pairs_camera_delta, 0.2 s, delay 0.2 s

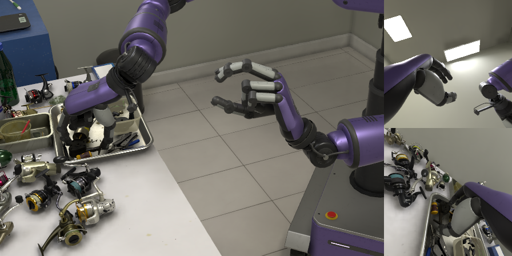R -335 43 1890, -9 76 65, -99 -10 -2, 58, tips 25 25 218, 26 140 220, 11 79 109, -18 75 98, -39 74 89. L 82 -107 1614, -99 -10 -5, -11 83 55, 54, tips 27 -42 218, 41 -122 219, 11 -122 219, -17 -70 116, -38 -68 105. Camera 1063, -4 -85 -53

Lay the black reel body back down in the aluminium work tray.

R: position x=+0 y=+1 z=+1 rotation rx=+0.1 ry=-0.4 rz=+0.4 grip=+7 thumb thumb_x=+0 thumb_y=-5 thumb_z=+0 index index_x=+0 index_y=+4 index_z=+0 middle middle_x=+0 middle_y=-1 middle_z=+1 ring ring_x=+0 ring_y=+0 ring_z=+0 little little_x=+0 little_y=+0 little_z=+1 | L: position x=+0 y=+0 z=+0 thumb thumb_x=+0 thumb_y=-1 thumb_z=+0 index index_x=+0 index_y=+0 index_z=+0 middle middle_x=+0 middle_y=+0 middle_z=+0 ring ring_x=+0 ring_y=+0 ring_z=+0 little little_x=+1 little_y=+1 little_z=-1
